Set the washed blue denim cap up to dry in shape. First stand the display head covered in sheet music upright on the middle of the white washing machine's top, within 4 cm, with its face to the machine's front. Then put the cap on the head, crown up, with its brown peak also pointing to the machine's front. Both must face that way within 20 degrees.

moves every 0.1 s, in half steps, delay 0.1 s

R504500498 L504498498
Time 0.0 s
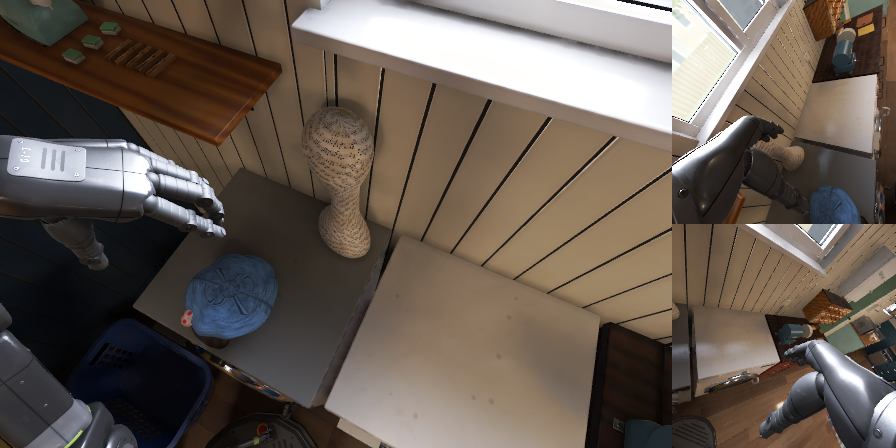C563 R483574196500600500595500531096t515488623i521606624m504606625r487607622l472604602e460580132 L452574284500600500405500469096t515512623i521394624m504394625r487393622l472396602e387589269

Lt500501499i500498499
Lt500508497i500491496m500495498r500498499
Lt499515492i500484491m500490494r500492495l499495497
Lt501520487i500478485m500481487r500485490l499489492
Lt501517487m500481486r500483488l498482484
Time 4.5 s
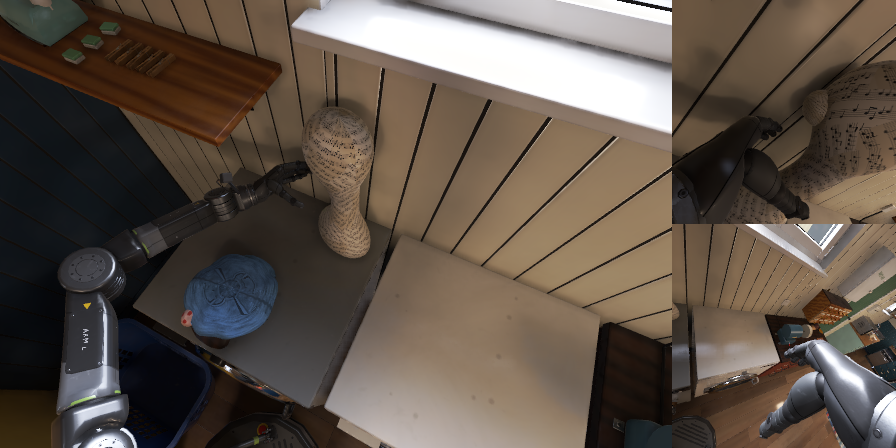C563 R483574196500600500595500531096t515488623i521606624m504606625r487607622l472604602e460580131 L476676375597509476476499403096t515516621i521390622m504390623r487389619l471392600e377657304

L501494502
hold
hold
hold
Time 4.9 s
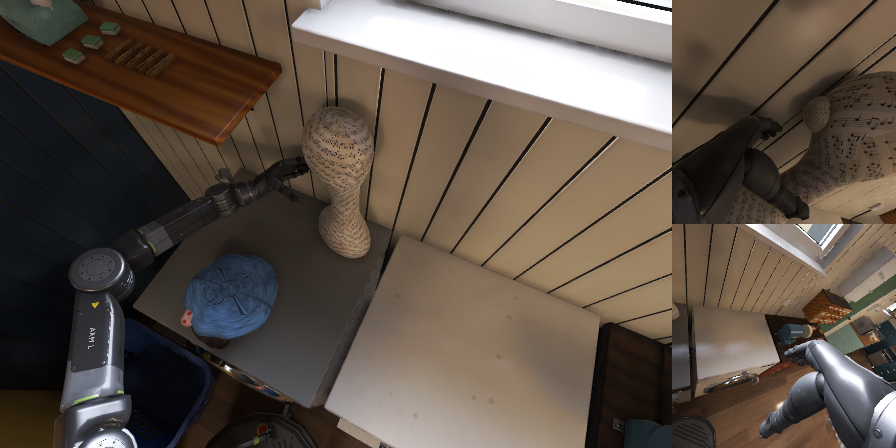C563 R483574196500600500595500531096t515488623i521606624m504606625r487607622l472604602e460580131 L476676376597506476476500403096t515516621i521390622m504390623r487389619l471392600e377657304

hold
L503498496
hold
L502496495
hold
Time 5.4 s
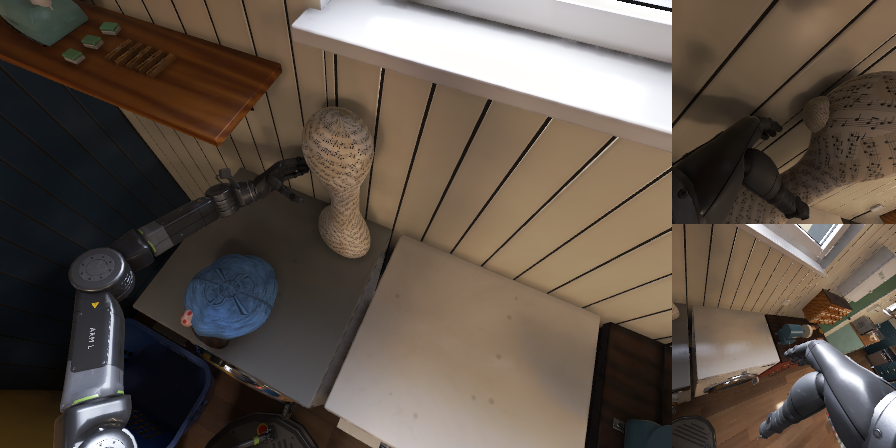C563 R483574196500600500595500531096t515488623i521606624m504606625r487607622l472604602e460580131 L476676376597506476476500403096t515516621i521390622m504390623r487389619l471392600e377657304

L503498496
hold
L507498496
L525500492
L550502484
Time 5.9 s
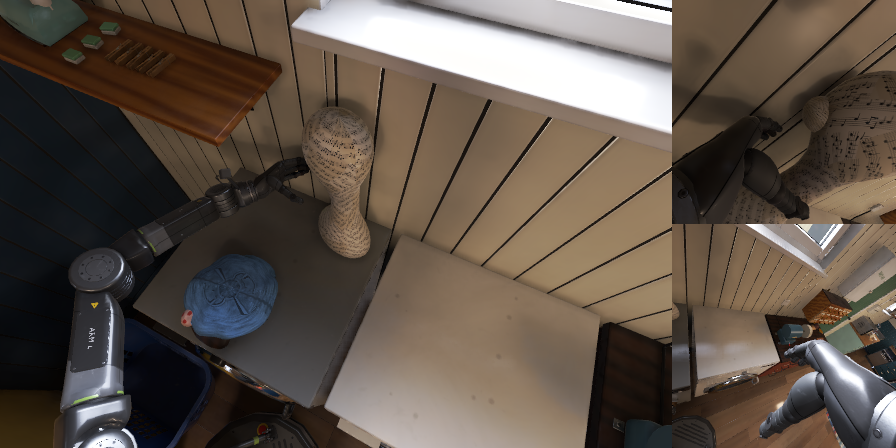C563 R483574196500600500595500531096t515488623i521606624m504606625r487607622l472604602e460580131 L477675375597506476476500403096t515516621i521390622m504390623r487389619l471392600e378658304

L572504479
L584504475501500502500
L584504475
L579504475
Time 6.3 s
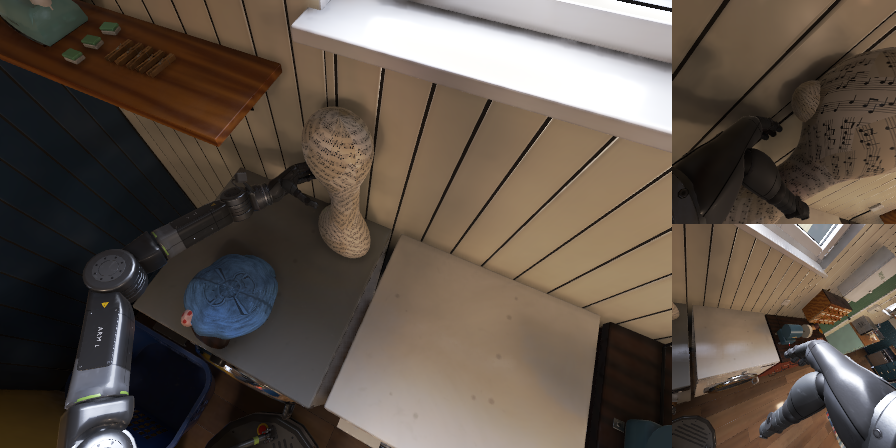C563 R483574196500600500595500531096t515488623i521606624m504606625r487607622l472604602e460580131 L490677372597507476476500403096t515516621i521390622m504390623r487389619l471392600e385664306

L566504480
L551502485
L527498491
L511498495
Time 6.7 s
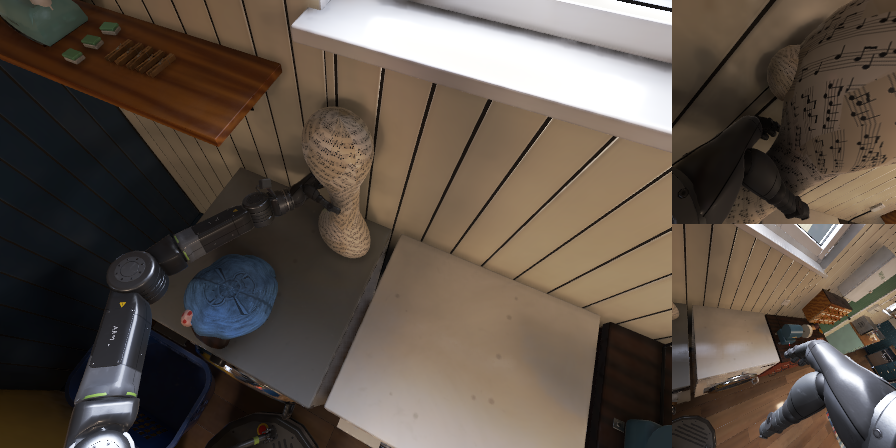C563 R483574196500600500595500531096t515488623i521606624m504606625r487607622l472604602e460580131 L502677369597507476476500403096t515516621i521390622m504390623r487389619l471392600e391667306

hold
Lt500497502i500499500m500503502r500504502l501505503
Lt500495503m500506502r500506502l501506504
Lt500496502
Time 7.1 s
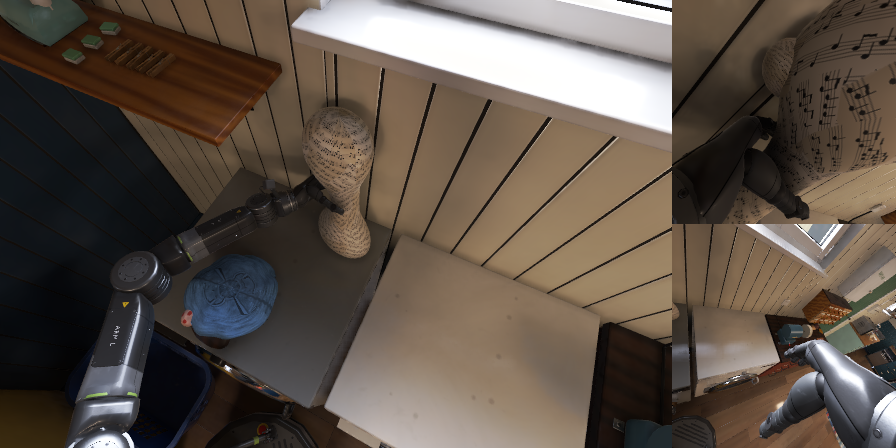C563 R483574196500600500595500531096t515488623i521606624m504606625r487607622l472604602e460580131 L502678368597507476476500403096t515517621i521389622m504391625r487391620l472395602e391667306

Lt501498500m500506500r500505501
Lt501499500m500505500r500506500l500503502
Lm500505500l500504502
Lm500505500r500505500
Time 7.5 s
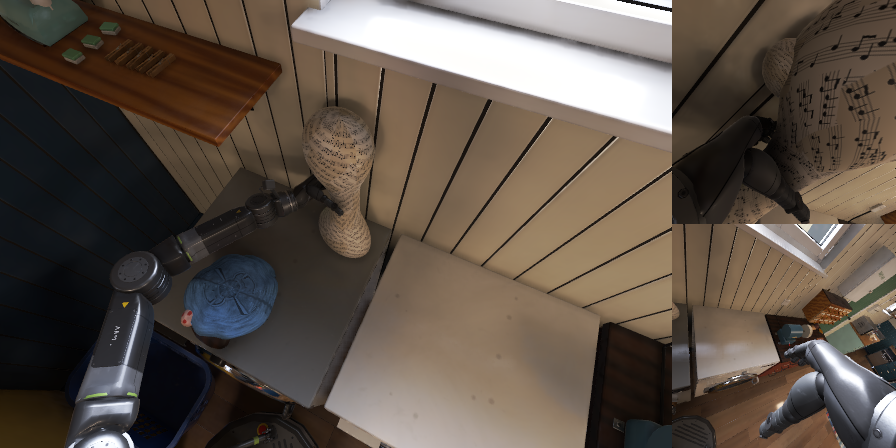C563 R483574196500600500595500531096t515488623i521606624m504606625r487607622l472604602e460580131 L502678368597507476476500403096t515520619i521387621m504399625r488399622l472399604e391667306

Lm500505500r500505500l500502501
Lm500505500r500505500
Lm500505500r500505500
Lt500491504i500505502m500501500r500499500l500498499
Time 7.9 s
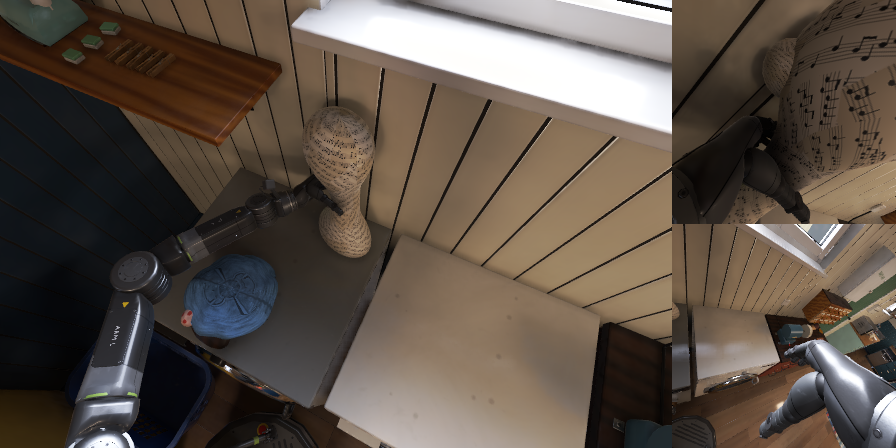C563 R483574196500600500595500531096t515488623i521606624m504606625r487607622l472604602e460580131 L502678368597507476476500403096t515519620i521387621m504404625r488405621l472402605e391667306

Lt500477507i500511504m500503500r500498500l500499500
Lt501464507i500518505m500507500
Lt501457505i500522506m500512500r500501500l500501501
Li500521505m500514500r500502501l500503501
Ll500503502
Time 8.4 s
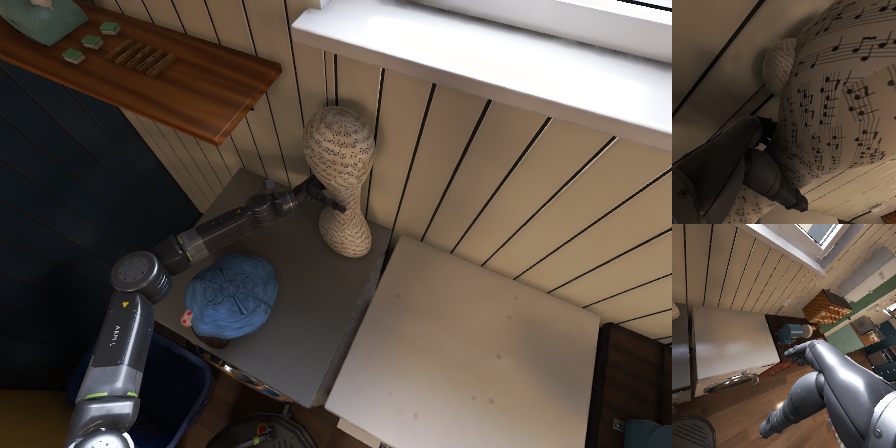C563 R483574196500600500595500531096t515488623i521606624m504606625r487607622l472604602e460580131 L502678368597507476476500403095t515508624i521392622m504404625r488403621l472401605e391667306

Li500521505m500515499l500501500
Li500519505r500504500l500495497
hold
Lt500466503l500494497
L499492494i500519505r500501500l500496498
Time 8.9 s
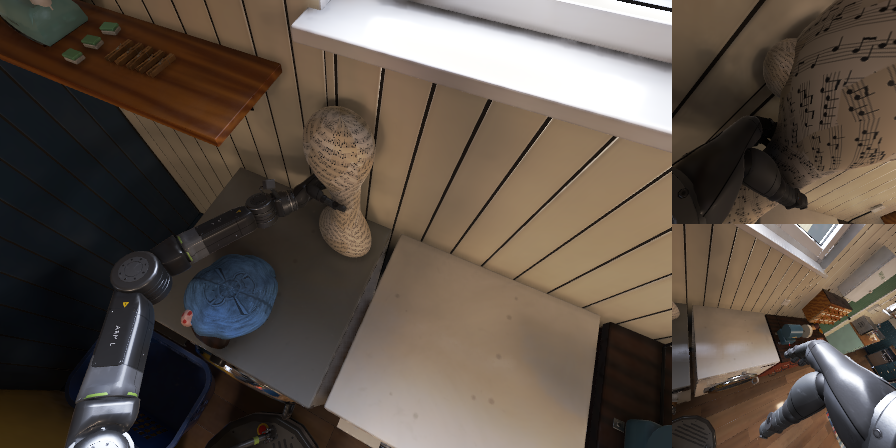C563 R483574196500600500595500531096t515488623i521606624m504606625r487607622l472604602e460580131 L502678369597507476476500403094t515507624i521393623m504404625r487405622l472398603e391667306

L497482490
L495470485
L493454481
R498498492 L489444479
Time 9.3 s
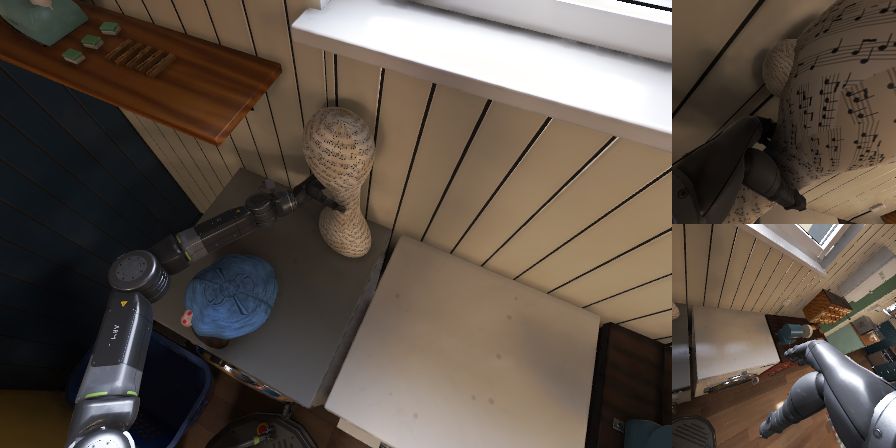C563 R483574197500600500595500531096t515488623i521606624m504606625r487607622l472604602e460580131 L502676367597507476476500403095t511508624i520393623m503404625r487404622l472395601e389665306

L487444480501498502500t506466504i500520505l500501500
L490458480
Lt509466504r500503501l499500500
hold
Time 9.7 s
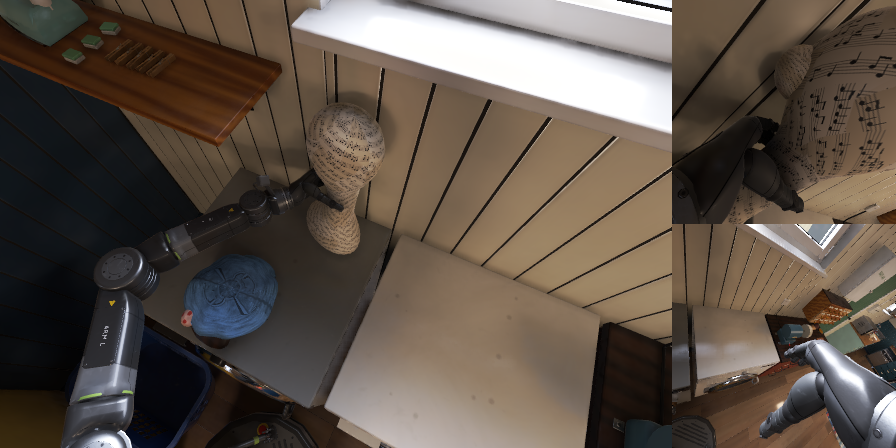C563 R483574196500600500595500531096t515488623i521606624m504606625r487607622l472604602e460580131 L501668364597507477476500403095t510509623i521393623m503405625r487403622l472396601e385661306

hold
Lt509466504i499519504m502513499r500504500
hold
L497492495
